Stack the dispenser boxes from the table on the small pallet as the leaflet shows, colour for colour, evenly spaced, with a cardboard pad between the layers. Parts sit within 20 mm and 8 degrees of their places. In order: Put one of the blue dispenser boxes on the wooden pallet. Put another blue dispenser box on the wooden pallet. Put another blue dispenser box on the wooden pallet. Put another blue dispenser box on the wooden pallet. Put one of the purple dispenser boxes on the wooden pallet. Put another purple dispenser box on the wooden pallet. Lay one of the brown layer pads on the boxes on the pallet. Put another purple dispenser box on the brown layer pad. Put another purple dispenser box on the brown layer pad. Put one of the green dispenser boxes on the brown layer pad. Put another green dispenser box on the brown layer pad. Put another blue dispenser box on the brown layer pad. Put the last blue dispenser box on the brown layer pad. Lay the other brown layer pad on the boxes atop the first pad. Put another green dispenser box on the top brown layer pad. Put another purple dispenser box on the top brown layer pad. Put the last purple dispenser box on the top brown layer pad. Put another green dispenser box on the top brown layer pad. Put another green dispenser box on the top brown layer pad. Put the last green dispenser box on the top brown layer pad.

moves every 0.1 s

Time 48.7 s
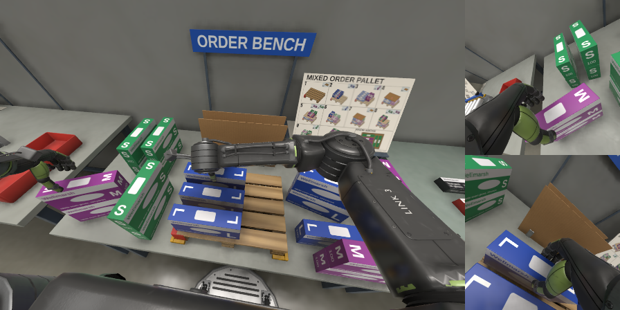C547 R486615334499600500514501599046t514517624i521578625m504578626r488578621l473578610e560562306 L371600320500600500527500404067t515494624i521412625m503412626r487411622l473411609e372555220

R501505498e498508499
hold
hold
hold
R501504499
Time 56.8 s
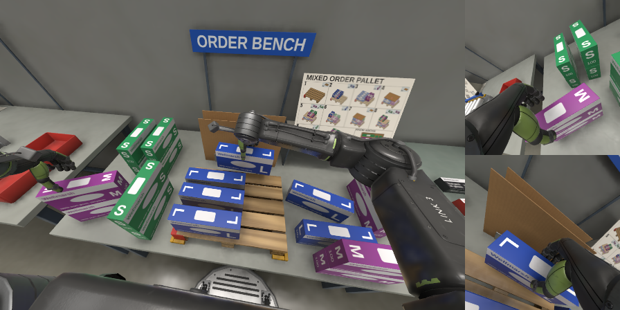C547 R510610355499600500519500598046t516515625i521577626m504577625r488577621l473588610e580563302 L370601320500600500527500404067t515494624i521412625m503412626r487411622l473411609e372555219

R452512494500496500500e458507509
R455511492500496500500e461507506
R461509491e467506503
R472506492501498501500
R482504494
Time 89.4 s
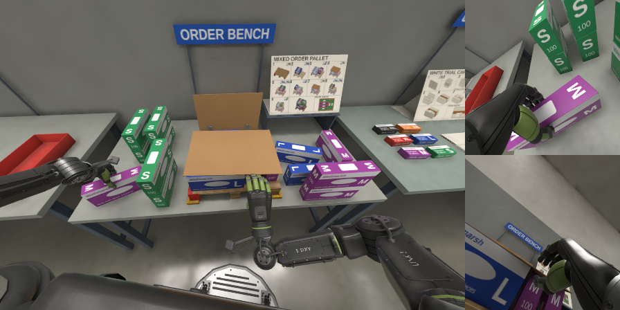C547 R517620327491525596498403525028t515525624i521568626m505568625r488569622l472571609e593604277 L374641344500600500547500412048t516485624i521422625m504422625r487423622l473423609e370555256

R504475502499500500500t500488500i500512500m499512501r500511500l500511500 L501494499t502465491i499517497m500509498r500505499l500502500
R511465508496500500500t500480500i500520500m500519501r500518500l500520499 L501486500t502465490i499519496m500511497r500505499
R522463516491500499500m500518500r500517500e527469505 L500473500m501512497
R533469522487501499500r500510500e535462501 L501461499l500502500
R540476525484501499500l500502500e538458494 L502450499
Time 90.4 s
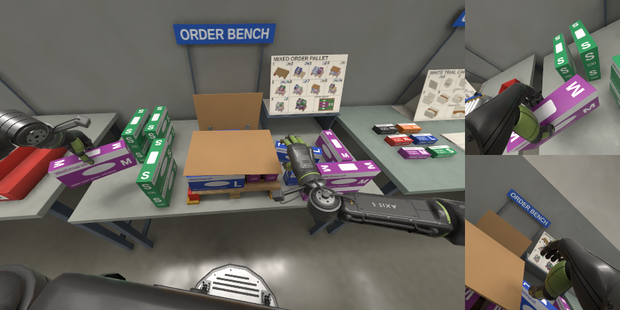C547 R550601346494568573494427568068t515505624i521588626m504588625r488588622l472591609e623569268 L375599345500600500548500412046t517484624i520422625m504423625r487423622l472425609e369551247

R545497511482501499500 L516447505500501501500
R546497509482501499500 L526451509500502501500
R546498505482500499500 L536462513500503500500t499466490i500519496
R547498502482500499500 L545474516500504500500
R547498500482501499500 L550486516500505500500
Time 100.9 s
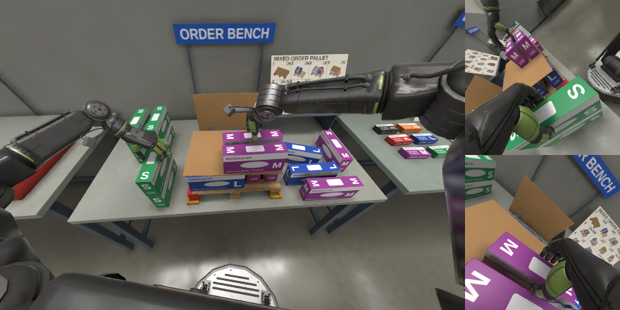C547 R519596362503600500491500600058t515510624i521583625m504583625r488583622l473585609e581524296 L424615351500600500400500496051t515488624i521422626m504422626r488423622l472410609e380564281

R501501497 Lt502472495i500511498m500507498r500503499
Rt500499500 Lt503464491i500517497m500510497r500505499l500502501
Lm500510497l500503501
R501499499500500500500 L501498499t502466490i499519496m500512497
Rt500499500 Ll500501500
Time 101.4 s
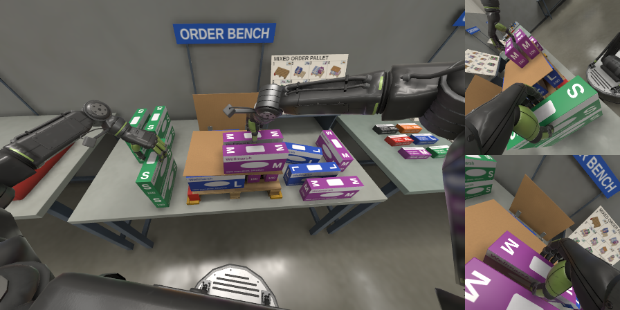C547 R519596362503600500491500600057t515511624i521583625m504583625r488583622l473585609e582524296 L424615351500600500400500496046t515484624i521422625m504422625r487422622l473412610e381564281

R501494498 L501493499
R501484498e498491497 L501486499
R505472498500501500500t500492500i500506500m500505500r500506500l500506500e502486493 L502473500t502467491r501505499l500501500
R513463496t500493500e508484489 L503459502500499500500
R527466492500503500500t500496500e519485484 L505451508500497500500
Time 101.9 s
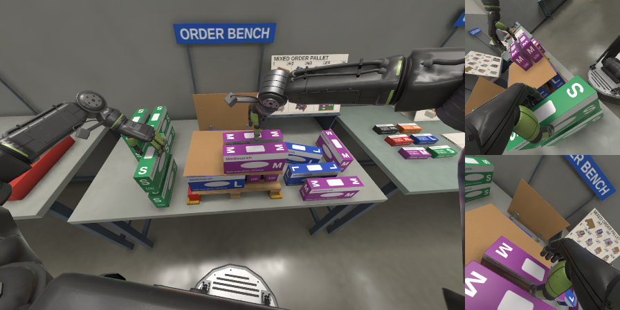C547 R522586361503600500491501600066t515505624i521587625m504586625r488587622l472590609e584519293 L424605352500600500400500495046t516484624i520422625m504422625r488423621l473414610e381562282

R542477489500505501500e530490480 L508449516500494500500
R551491487500506501500e536497479 L513453527500491500500
R554503486500506501500e537503478 L518462536500488500500
R554509486500506500500e536507477 L522474542500485501500t500466490l500501500
R553513486500506500500e534510477 L525486545501483501500
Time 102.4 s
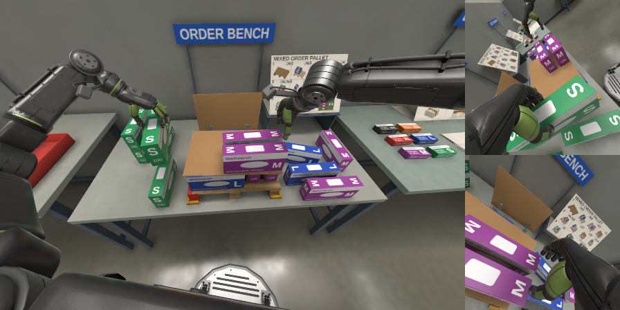C547 R546583355502600500502500600068t515505624i521589625m504588625r488589622l473591609e602517280 L431584368500600499403500477046t516484624i520422625m504423625r488423621l473414610e390556296

R552515485500506500500e532511477 L528493545501482500500
R552517485500506500500e531514476 L530497542501481500500
R551520486500506501500 L533498537501480501500
R550523486499505501500e529527477 L535499532501480501500
R548525486499505500500e526528477 L536499527501481500500
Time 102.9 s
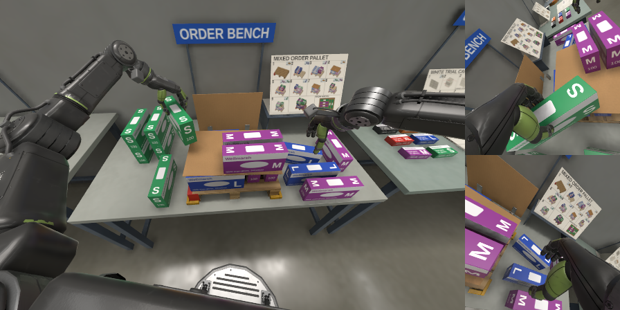C547 R571592349501600500512500599068t515505624i521589625m504588625r488589622l473591609e619527267 L445583388500600499415499448046t515484624i520422625m504422625r488423621l473415610e406553309

R547529486500505500500e523530477 L537499523502481500500
R543532487500505500500e520530478 L539499518502480500500
R540536488500505500500 L540498513501480500500e521492509
R533541490500504500500 L542499509501481500500
R525545492500503500500e507526493 L543499504501481500500t499466490
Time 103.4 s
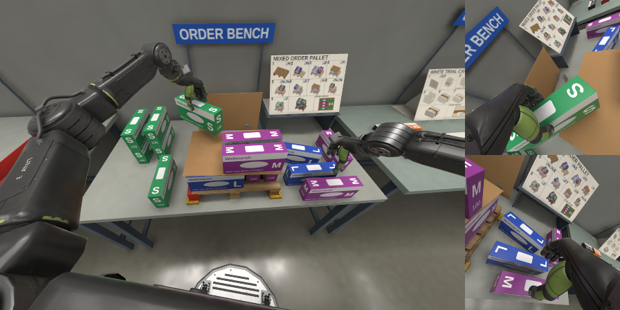C547 R595612343500600499521501598068t515505624i521589625m504588625r488589622l472591609e629541256 L468583399500600500442500419046t515484624i520422625m504422625r488423621l473415610e417550315

R516541495 L544499499501481500500
R508532496 L545499495500481500500
R502519498 L547500490500481500500
L548500485500480500500
R499500499 L549501480500480500500e534491505
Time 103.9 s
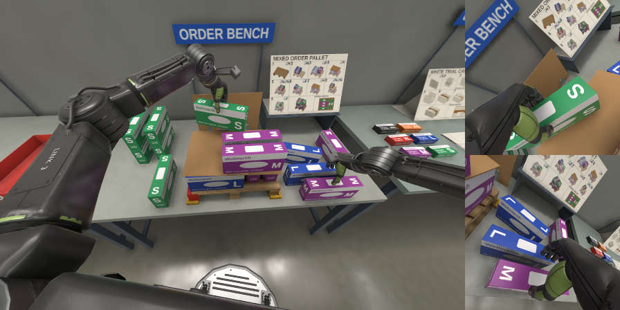C547 R599627341500600499522501597068t515505624i521589625m504588625r488589622l472591609e629549255 L492584396500600500474500403046t514484624i520422625m504422625r488422621l473415610e431547319

L549502476500481500500
L546504474501483500500
L542508475500485500500
L531511479500488500500
L519512486500493500500
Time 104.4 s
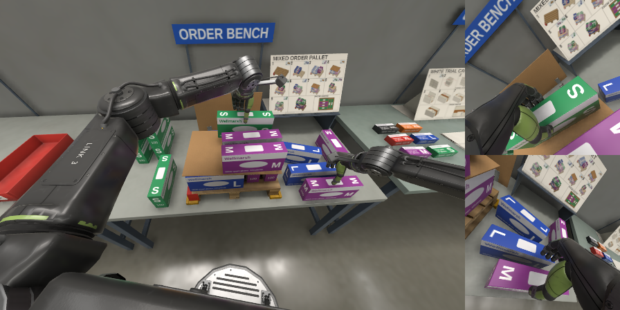C547 R599627342500600500522500597068t515505624i521589625m504588625r488589622l472591609e629549256 L516588384499600500503500400046t514484624i520422625m504422625r488422621l473415610e449545320

L508508492500497500500
hold
L499498498
hold
L499498499
hold
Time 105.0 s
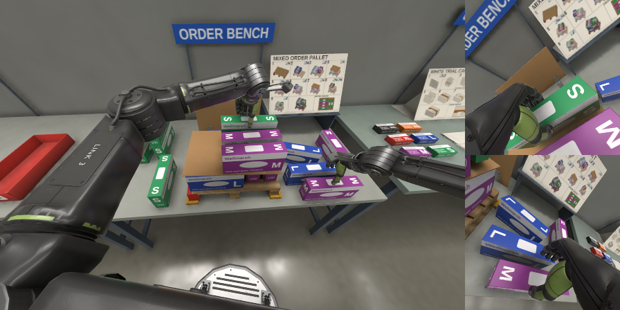C547 R599626342500600500522500597068t515505624i521589625m504588625r488589622l472591609e629549256 L518591382499600500506500400046t514484624i520422625m504422625r488422621l473415610e451547320

R499498499
R498497500 L497498499
hold
hold
hold
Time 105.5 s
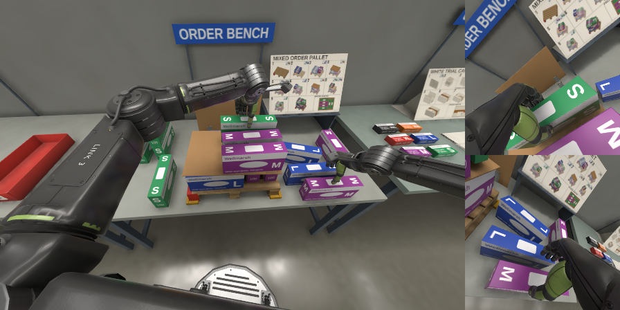C547 R599626342500600500522500597068t515505624i521589625m504588625r488589622l472591609e629549256 L518591382499600500506500400046t514484624i520422625m504422625r488422621l473415610e451547320

L499503495500499499500
L499509492t501467490
L499512493e498504500
L499511496t501474494i500514498m501509498r500504500
L499504499t500491499i500505500m500503500r500501500
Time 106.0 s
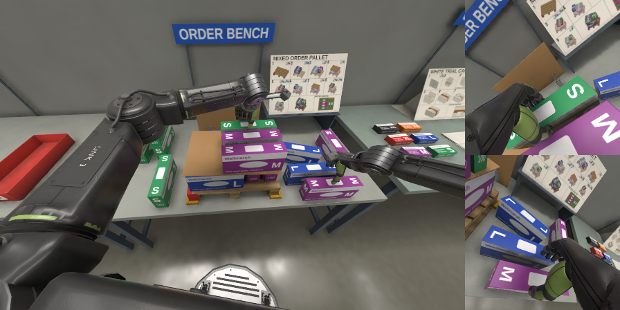C547 R599626342500600500522500597068t515505624i521589625m504588625r488589622l472591609e629549256 L518596381500600500507500400046t514484624i520422625m504422625r488422621l473415610e449549321

L499500500t500501500i500499500m500499500r500499500l500499500
L499500500t500503500i500497500m500497500r500497500l500497500
Lt500504500i500495500m500495500r500495500
Lt500505500i500494500m500494500r500494500
Lt501504500i500497500m500498500r500498500
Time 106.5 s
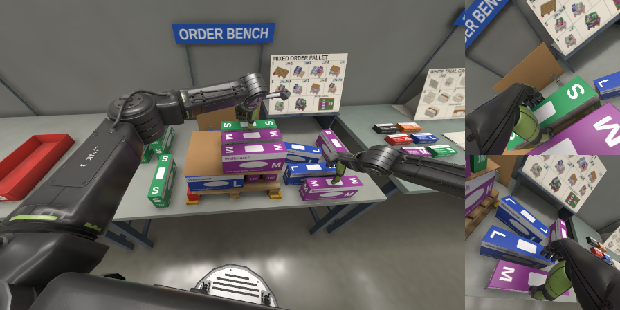C547 R599626342500600500522500597068t515505624i521589625m504588625r488589622l472591609e629549256 L518596381500600500507500400056t514488624i520417625m504417626r488417622l473412610e450549321

L499499499i501500500l499500499
hold
L499497498t501501500
L499489498i500501500l500503500
L497478500t502507500i500495500m500495500r500494500l501498500
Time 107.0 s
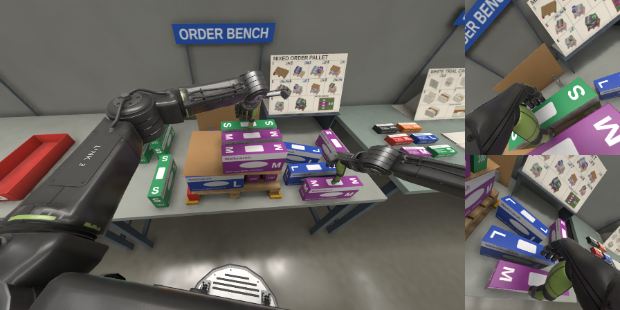C547 R599626342500600500522500597068t515505624i521589625m504588625r488589622l472591609e629549256 L518593381500600500507500400058t515490624i521417625m504417626r488417622l472414609e450548321

L489469504500503500500t501508500l501499501
L478466509500508500500t500505500
L466473514500513500500t499501500l501500500
L457485517500517500500t499499500l500498499e463499497
L453496517500519499500e459503495
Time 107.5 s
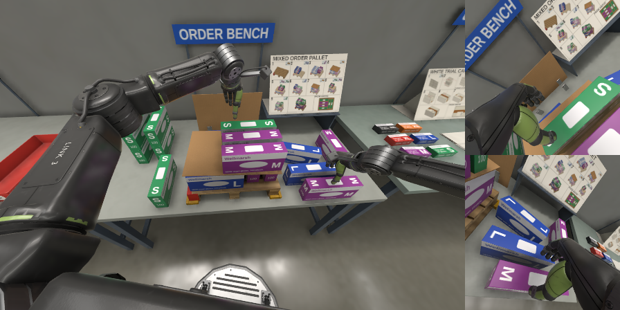C547 R599626342500600500522500597068t515505624i521589625m504588625r488589622l472591609e629549256 L503581388500600500485500401068t515496624i521412626m504412626r488411622l474413610e438544320

L453501514501520499500t500499500
R499499499 L454505510501520500500l499497499
L455506508500519500500
L455508506500519500500
L455510503500519500500
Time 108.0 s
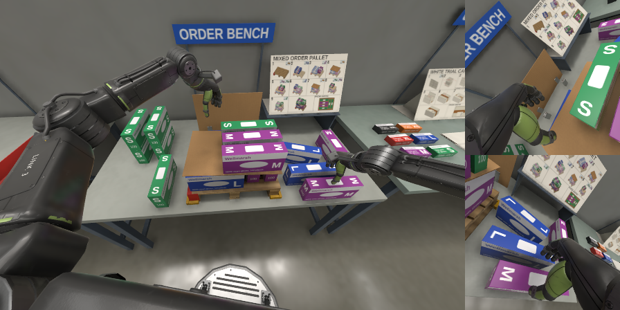C547 R599626342500600500522500597068t515505624i521589625m504588625r488589622l472591609e629549256 L479585393500600500451500413068t515495624i521412625m504412626r488411622l473412610e419549315

L455510500500519500500
L455510498500519500500
L456510494500520500500e480507490
L457510492500520500500e483506490
L457509489501519500500
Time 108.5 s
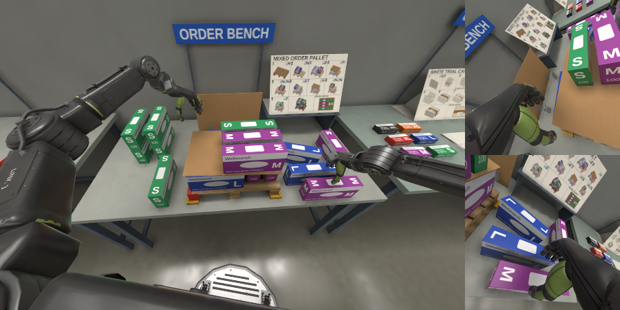C547 R599626342500600500522500597068t515505624i521589625m504588625r488589622l472591609e629549256 L456591391500600500424500436068t515495624i521412625m504412626r488411622l473412610e407555310

L457510486500519500500
L457510484500520500500
L458509482500520500500
L459509478500519501500
L459510475500519501500
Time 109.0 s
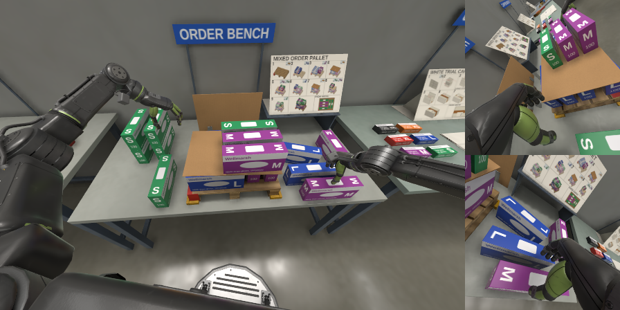C547 R599626342500600500522500597068t515505624i521589625m504588625r488589622l472591609e630549256 L436596383500600501407501463068t515495624i521412625m504412626r488411622l473412610e399559304

L460510473500519500500
L463509473499518500500
L470507477499515501500
L480504483500510501500
L490501490500505500500
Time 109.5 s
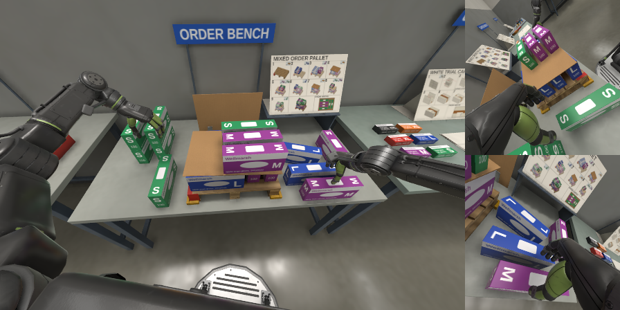C547 R599626342500600500522500597068t515505624i521589625m504588625r488589622l472591609e630549256 L418601371500600501400500492068t515495624i521412625m504412626r488411622l473412610e393561299

hold
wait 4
L501499499
hold
hold
hold
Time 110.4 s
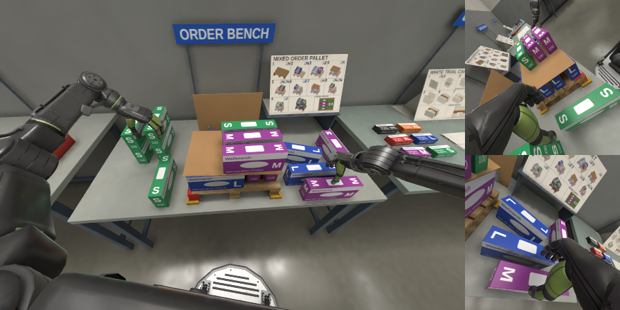C547 R599626342500600500522500597068t515505624i521589625m504588625r488589622l472591609e630549256 L418601371500600500400500493068t515495624i521412625m504412626r488411622l473412610e393561298

B503501500
B511505500
B522510500
B533516500
B542520500
